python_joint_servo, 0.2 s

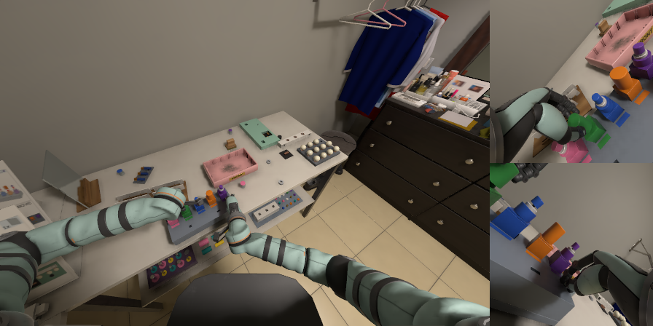R joints 26 8 -67 85 -28 -72 105, 440 61 53, 57 10 -82, 81 14 58, 0, tips 13 42 102, 22 40 103, 4 37 100. L joints 32 55 -56 125 54 -114 133, 393 236 113, 0 1 -100, -89 -46 0, 20, tips 13 -22 104, 21 -54 106, 5 -56 105. Torso joints 342. Base. Head 0 45. Camera 92 1 672, 68 0 -73, 0 -100 0
right.servo_j([0.453, 0.144, -1.163, 1.479, -0.482, -1.249, 1.831])
right.gripper.move(0.000)
right.move_thumb(0.013, 0.042, 0.102)
right.move_index(0.022, 0.040, 0.103)
right.move_middle(0.004, 0.037, 0.100)
left.servo_j([0.559, 0.961, -0.980, 2.183, 0.949, -1.987, 2.313])
left.gripper.move(0.020)
left.move_thumb(0.013, -0.022, 0.104)
left.move_index(0.021, -0.054, 0.106)
left.move_middle(0.005, -0.056, 0.105)
torso.move(0.342)
base.move(0.000, 0.000, 0.000)
head.move(0.001, 0.786)

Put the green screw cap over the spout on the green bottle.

right.servo_j([0.453, 0.145, -1.164, 1.469, -0.484, -1.243, 1.837])
right.move_thumb(0.007, 0.035, 0.104)
right.move_index(0.024, 0.039, 0.103)
right.move_middle(0.003, 0.041, 0.104)
left.servo_j([0.572, 1.110, -1.034, 2.210, 0.792, -1.536, 1.887])
left.gripper.move(0.005)
left.move_thumb(0.013, -0.032, 0.102)
left.move_index(0.019, -0.048, 0.105)
left.move_middle(0.006, -0.052, 0.103)
